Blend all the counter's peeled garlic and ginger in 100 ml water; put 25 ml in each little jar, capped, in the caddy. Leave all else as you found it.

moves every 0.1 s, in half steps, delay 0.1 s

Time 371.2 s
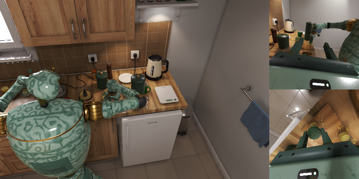C542 R464788523499600500415499552043e513723471 L354730523600500502502500400070e279740455

R503512500497614500500
R503504500499606501500
R503464500500558500500
R497420500499502499500
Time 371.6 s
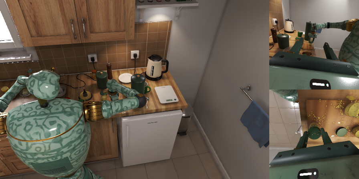C542 R464786523499600500464500593043e513722471 L354730524600500502502499400070e279740455

R486408503500446497500
R473426504499410499500
R462446506499394499500
R455454511500390500500e473514535
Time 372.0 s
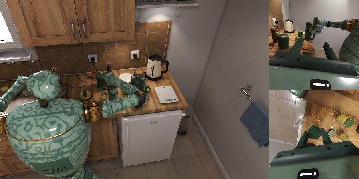C542 R459770524500600500421500562043e511719475 L354730524600500502502500400070e279740455

R452458510501390499500
R450460509501390499500
R449458510501390499500
R449458510500390500500 L507500499
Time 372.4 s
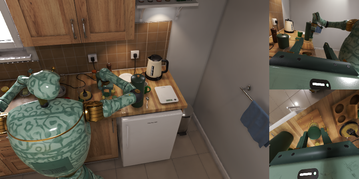C542 R449761526500600500401500487043e504721483 L354730524600500502502500400070e279740455

R450458509499390499500e454510542 L545500506
R450458509501390499500e453506540 L586500514
R452460510501390499500e461484538 L611498517
R452460510501392499500e465468536 L611500517
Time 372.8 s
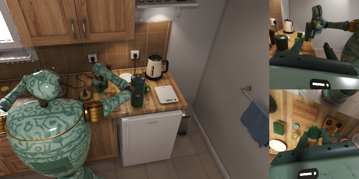C542 R438753529500600500440500420043e495720491 L369730526600500501501500400070e286742460

R450458509500392500500e465464533 L610508516
R450458509500390500500e466458531 L607516516
R450458509503390500500e464456529 L602536516
R450460509503390500500e464460526 L596554516
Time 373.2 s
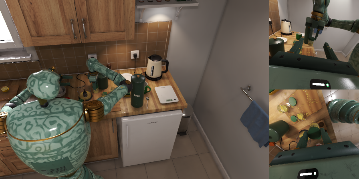C542 R428745531500600500514500401043e488712498 L391734530600500501501500400070e300744468

R450458509500390500500e459462526 L587570516
R453460509500396500500e460464522 L576572513
R469474505501434501500e476478512 L547548508
L520520500
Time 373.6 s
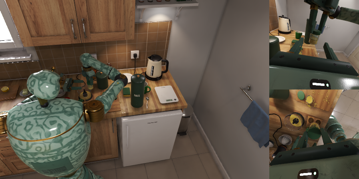C542 R419737533500600500573500431043e480705502 L406746533600499501501500400070e314748470

R500498497500496500500
R501500499 L499500499
hold
hold
